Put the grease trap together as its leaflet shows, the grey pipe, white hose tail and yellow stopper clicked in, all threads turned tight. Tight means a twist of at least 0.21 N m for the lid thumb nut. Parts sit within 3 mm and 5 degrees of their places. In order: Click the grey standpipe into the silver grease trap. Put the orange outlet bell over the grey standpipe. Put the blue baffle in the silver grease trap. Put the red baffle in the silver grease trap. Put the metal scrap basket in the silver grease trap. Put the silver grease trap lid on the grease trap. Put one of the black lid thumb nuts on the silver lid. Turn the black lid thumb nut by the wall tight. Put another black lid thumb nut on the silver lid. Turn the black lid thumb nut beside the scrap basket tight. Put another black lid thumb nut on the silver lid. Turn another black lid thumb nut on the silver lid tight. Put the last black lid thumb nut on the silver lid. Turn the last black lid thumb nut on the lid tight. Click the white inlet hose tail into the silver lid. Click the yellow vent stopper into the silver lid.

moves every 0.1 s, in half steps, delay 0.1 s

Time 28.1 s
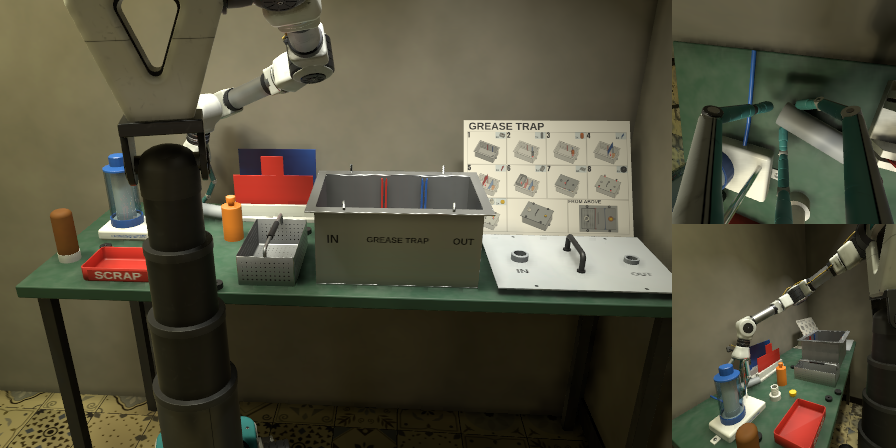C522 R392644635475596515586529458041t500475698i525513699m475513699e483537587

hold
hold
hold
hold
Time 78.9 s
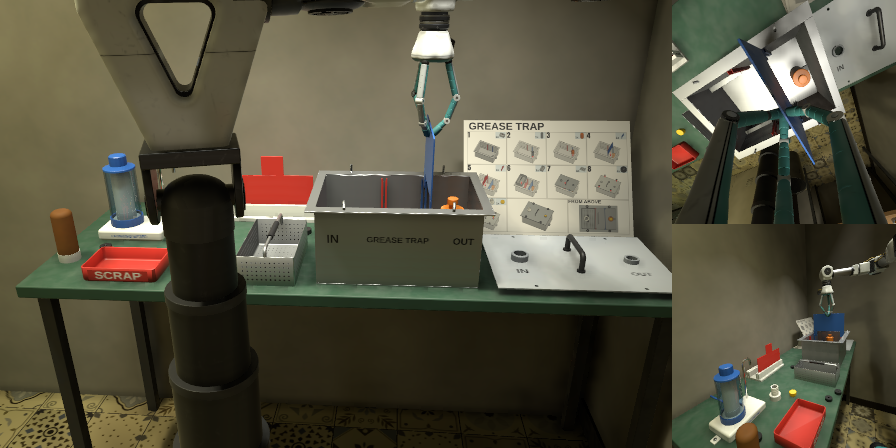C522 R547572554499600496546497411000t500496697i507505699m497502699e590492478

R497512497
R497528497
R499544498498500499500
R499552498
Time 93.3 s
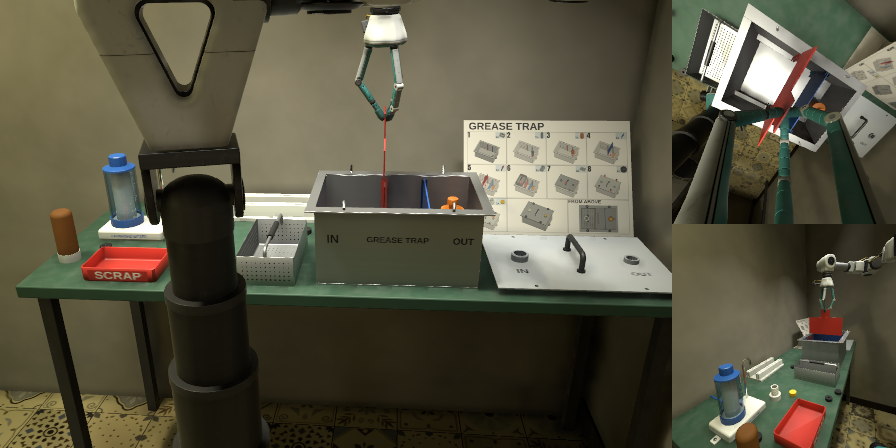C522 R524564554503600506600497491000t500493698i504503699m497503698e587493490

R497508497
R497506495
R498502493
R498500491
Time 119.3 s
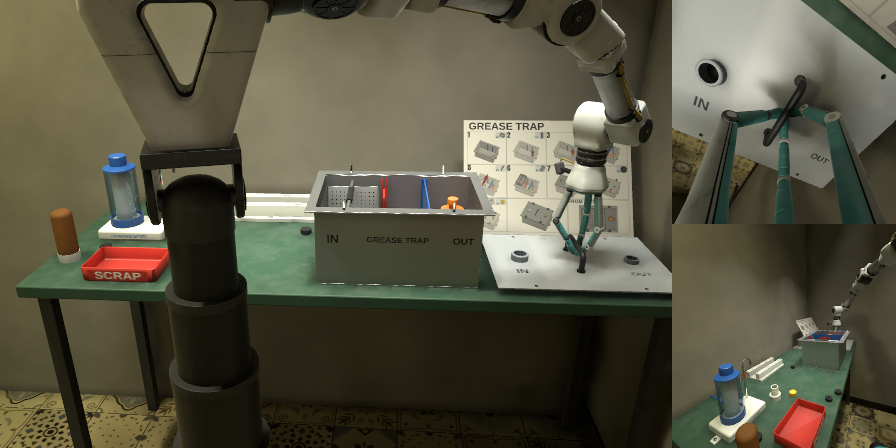C522 R632640547500600500600500492000t500496698i504502698m497502699e585507494

R497460495
R495442495500500500500
R493428496i461477475
R490406497
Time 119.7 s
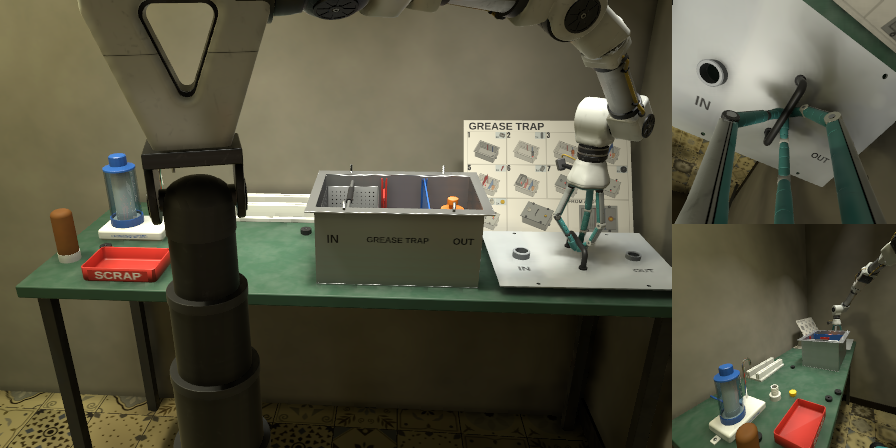C522 R632636547500600500600500492000t500496698i504502698m497502699e586505492

R490392497
R489382495
R490382493
R489390495
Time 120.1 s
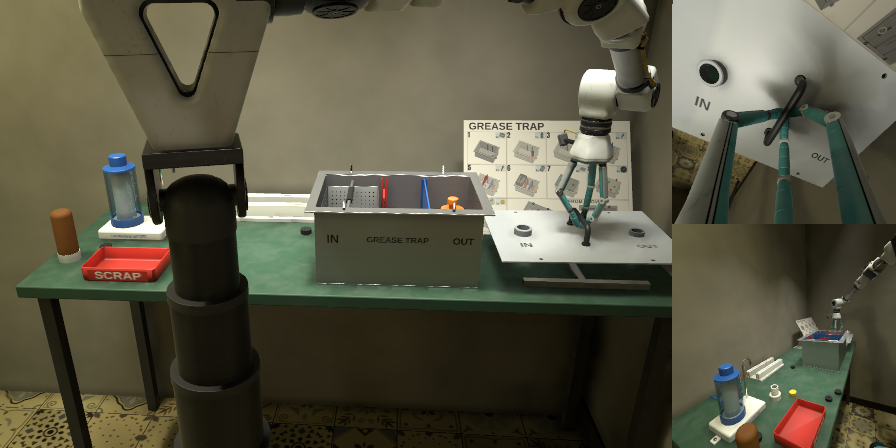C522 R632619547501600501600499492000t500496698i504502698m497502699e590496479

R491396495
R490392497
R488386497
R465386498
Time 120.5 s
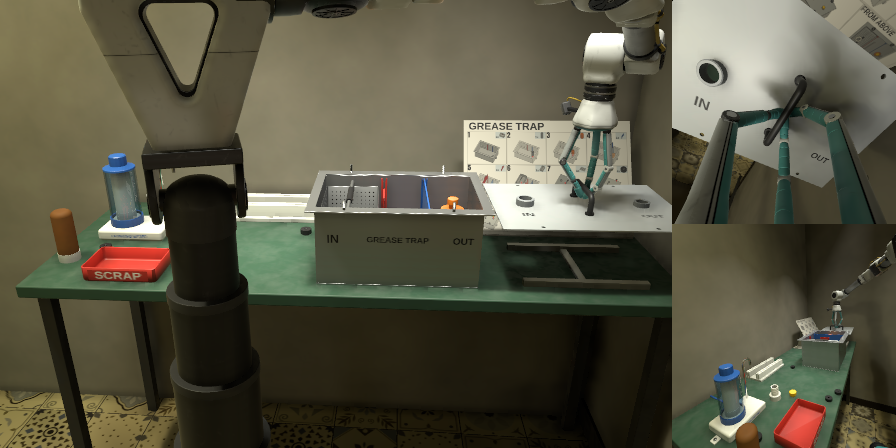C522 R631604547501600500600500492000t500496698i504502698m497502699e591493473

R434398500
R399428503
R378458505
R367480506
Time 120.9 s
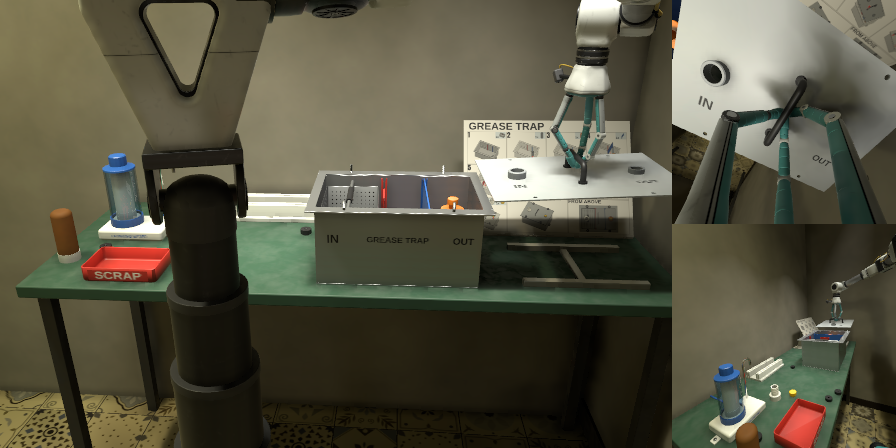C522 R622587548501600501600500492000t500496698i504502698m497502699e592489465

R363490507
R363492507
R363492505
R363490505
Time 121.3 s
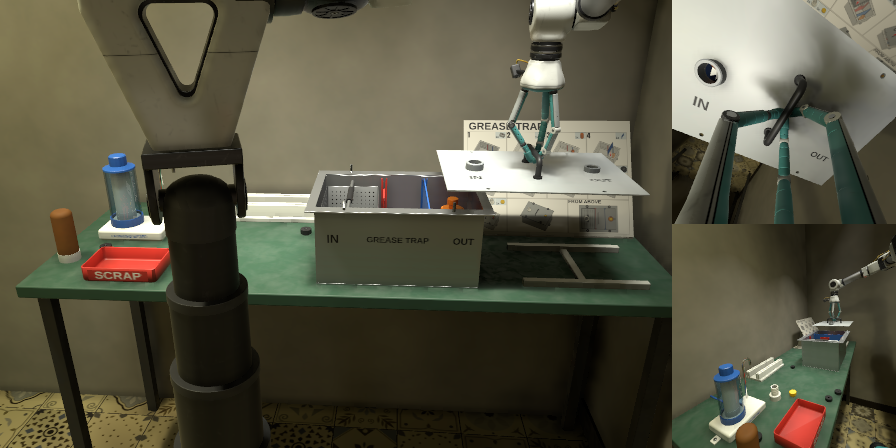C522 R600586549501600500600499492000t500496698i504502698m497502699e592487463

R363490505
R363490507
R363490507e497516539
R363490507e498524543
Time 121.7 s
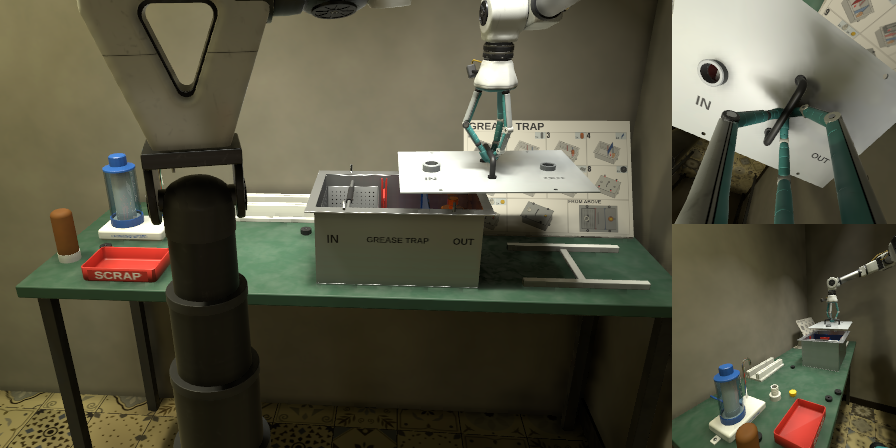C522 R576586551501600500600499492000t500496698i504502698m497502699e591487466

R362490504e493522552
R363488505e491520560
R366490503
R376492504499500502500
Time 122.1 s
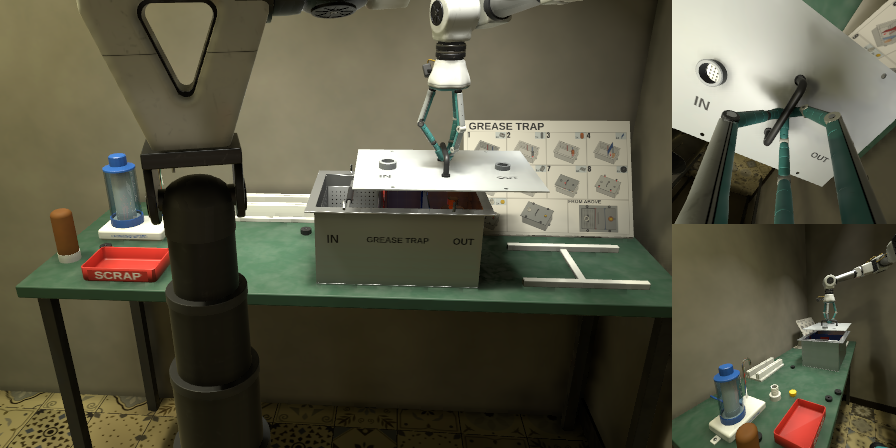C522 R553586553501600500600499492000t500496698i504502698m497502699e591490475

R391496502
R423506501
R454516499
R482514497
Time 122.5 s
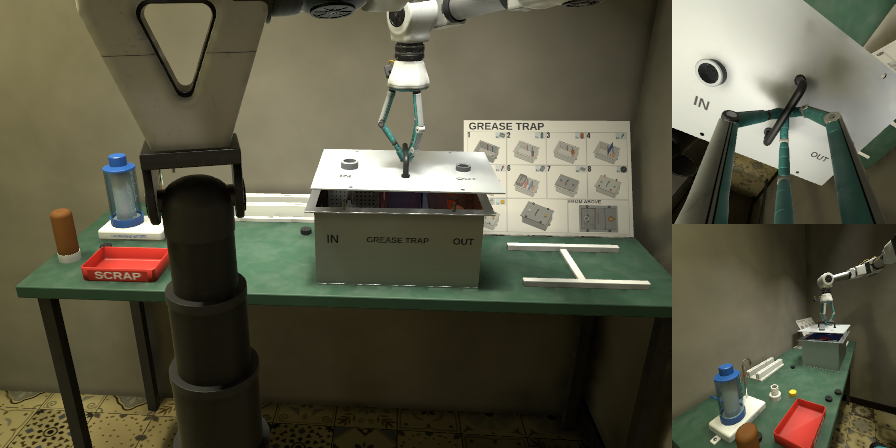C522 R534587554500600500600500492000t500496698i504502698m497502699e588494487

R493504496
hold
hold
R496498499499500498500
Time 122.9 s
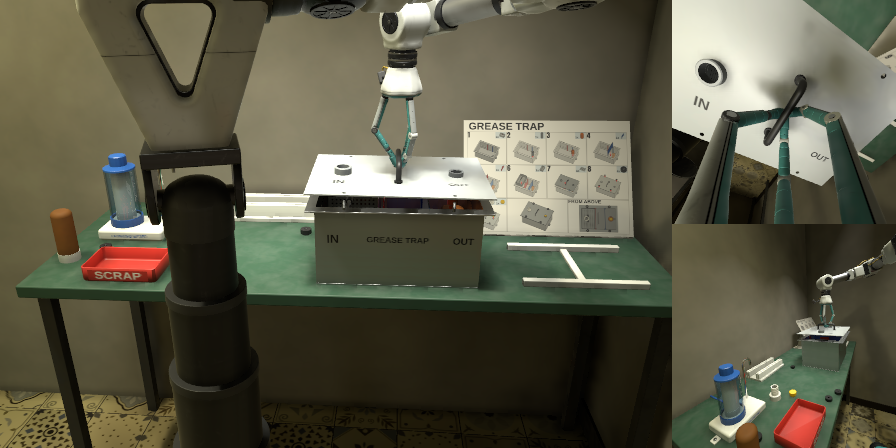C522 R532590555500600500600500492000t500496698i504502698m497502699e588495489

R496506499
R496512499499500498500
R496512499499500498500
R497510497
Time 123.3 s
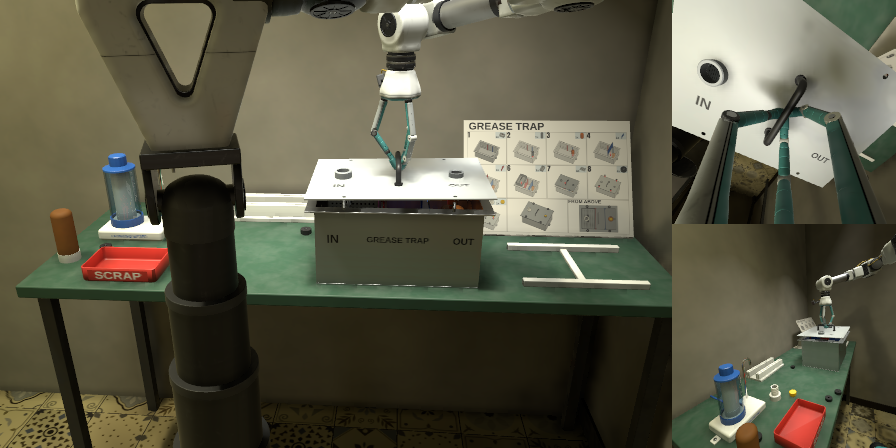C522 R532592555501600499600499492000t500496698i504502698m497502699e587496491

R497510497
R499510498
R499512498
R497512497
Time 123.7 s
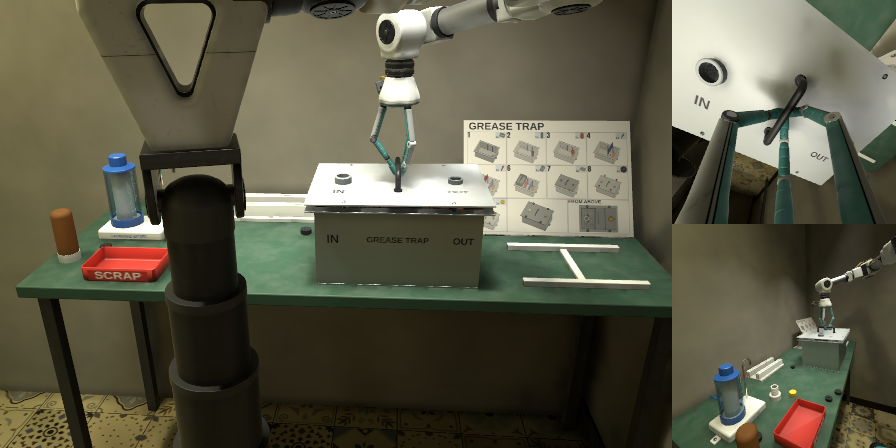C522 R532595555502600498600498492000t500496698i504502698m497502699e587497492

R497512497
hold
hold
hold
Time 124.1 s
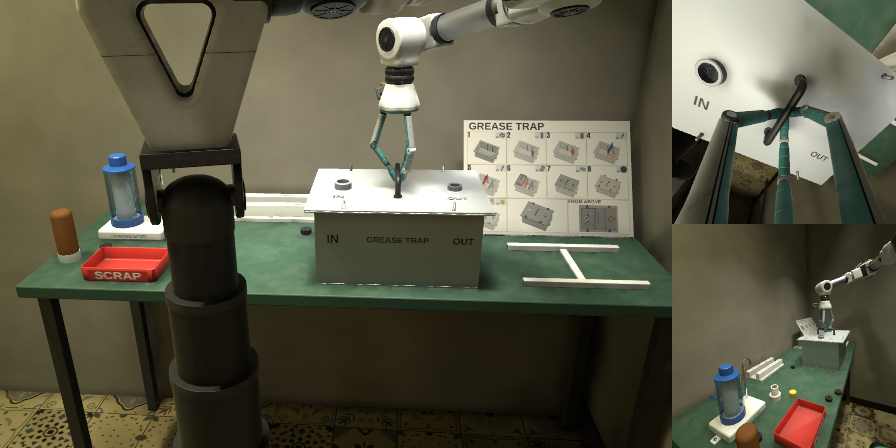C522 R532598555502600498600498492000t500496698i504502698m497502699e586498493

R499498498t500530485i462478476m539477475
R499498498500502500500t500519490i474484484m527484483
Rt500497498i497498496m503498496
Rt500482502i515508501m485508501
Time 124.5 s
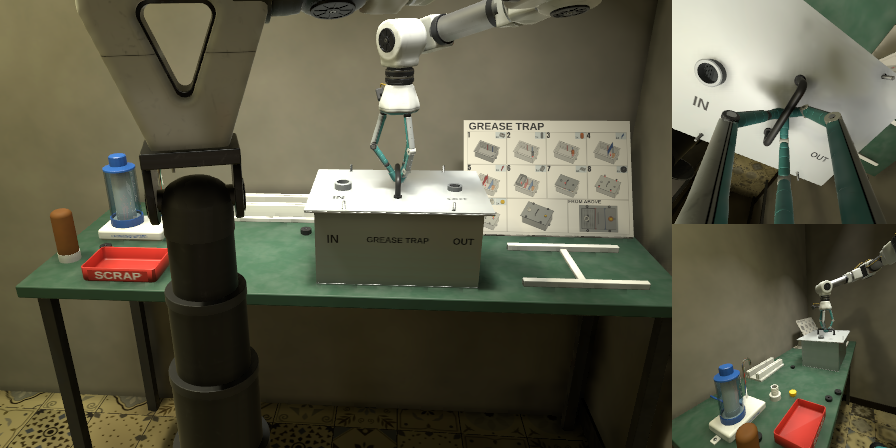C522 R532598555502600498600498492000t500496698i504502698m497503699e586498493

Rt500482503i516510502m483510502
Ri514509502
Rt500496500
Ri502501500
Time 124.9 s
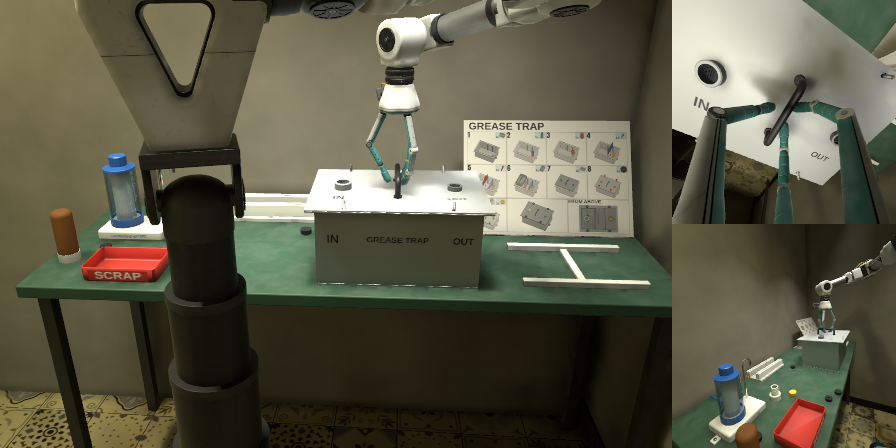C522 R532598555501600498600498491032t500477700i519511699m481511700e586498493

hold
hold
R497480495
R497458497t500497500i502501500m497501499
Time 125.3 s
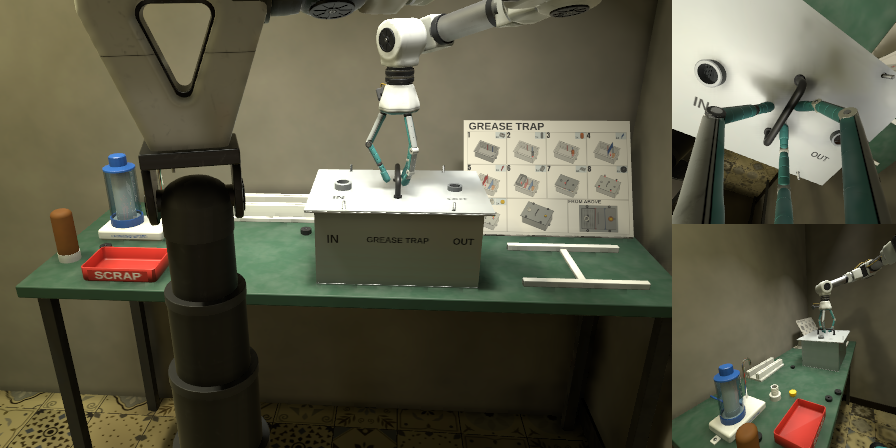C522 R532598555501600498600498491035t500476699i521512699m479512700e586498493

R489430503500496500500t500496500i504502500m496502499
R477416514500488500500m497502500
R446434537498472499500
R416462559498456499500e462518589
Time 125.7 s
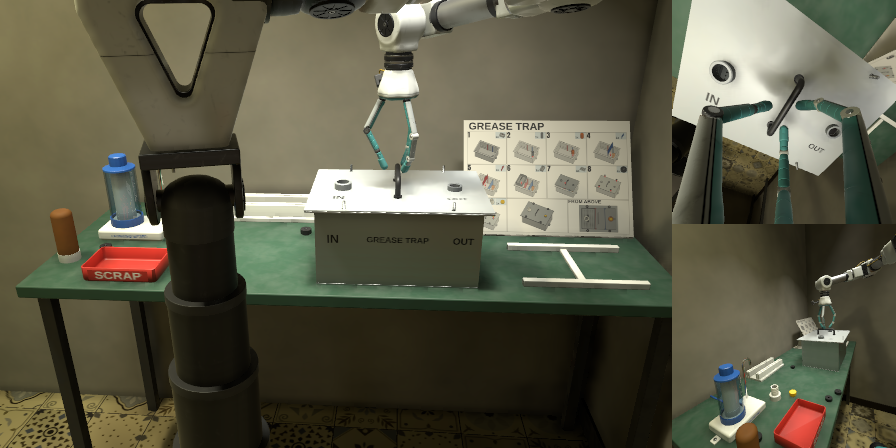C522 R530587556501600499600499495043t500473699i524514699m476514699e586497494

R395488576496444501500e442528616
R388496585496440501500
R387498582496440501500
R388496580498440501500
